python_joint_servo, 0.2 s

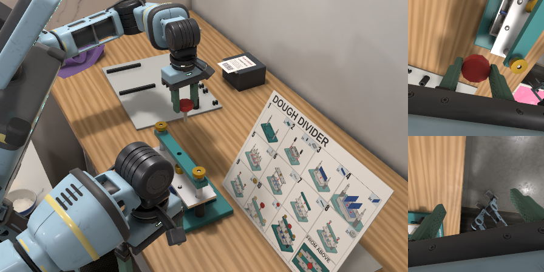R joints 141 64 -93 104 -76 105 -99, 468 -363 1058, 0 0 -100, -64 -77 0, 110. L joints 126 41 -82 103 99 -101 9, 496 193 1012, 0 0 -100, -81 -59 0, 45. Torso joints 385. Base. Camera 577 -953 1789, -2 79 -61, 100 2 -1
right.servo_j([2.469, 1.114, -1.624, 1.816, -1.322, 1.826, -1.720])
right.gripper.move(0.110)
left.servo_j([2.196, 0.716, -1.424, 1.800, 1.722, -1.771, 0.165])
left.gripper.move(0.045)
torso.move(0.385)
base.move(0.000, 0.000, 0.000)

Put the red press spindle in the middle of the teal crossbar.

right.servo_j([2.468, 1.114, -1.624, 1.816, -1.322, 1.824, -1.720])
left.servo_j([2.216, 0.583, -1.421, 1.759, 1.740, -1.771, 0.517])
left.gripper.move(0.035)
